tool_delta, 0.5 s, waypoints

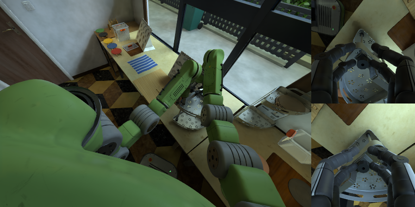R 295 576 477, 0 100 0, 99 0 -14, 14, tips 18 -15 147, 18 16 146, -18 20 147, -18 -20 147. L 163 578 386, 0 100 0, 23 0 97, 28, tips 18 22 146, 18 -21 146, -18 -22 146, -18 21 146. Base. Camera 898, 0 85 53, 100 0 0

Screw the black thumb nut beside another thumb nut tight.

R492513500500500603486t500511494i500483493m500477491r500521492 L492485500500500394501t500500500i500499500m500498500r500501501 B500500500
